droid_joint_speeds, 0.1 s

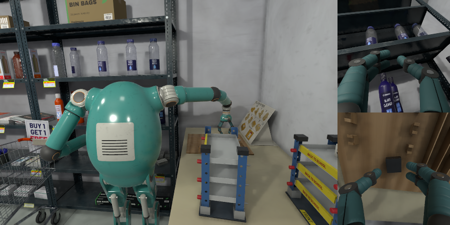R joints 66 79 -86 43 117 -68 -124, 434 -661 56, 0 2 -100, -13 99 2, 48, tips 0 -33 146, 12 32 146, -12 32 147. L joints -19 29 -9 128 17 54 71, 286 248 320, 50 -25 83, -5 -96 -26, 13, tips 0 15 145, 12 -15 146, -12 -15 146. Torso joints 478. Base. Camera -1016 -300 539, 98 6 -21, 5 -100 -3

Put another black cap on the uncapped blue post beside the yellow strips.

[-0.12, -0.14, 0.04, -0.16, 0.02, 0.07, -0.09, 0.62, 0.000, 0.000, 0.000, 0.000, 0.000, 0.000, 0.000, 0.000, 0.000, 0.00, 0.00, 0.00, 0.00, 0.00, 0.00, 0.00, 0.90, 0.000, 0.000, 0.000, 0.000, 0.000, 0.000, 0.000, 0.000, 0.000, 0.000, 0.000, 0.000, 0.00]
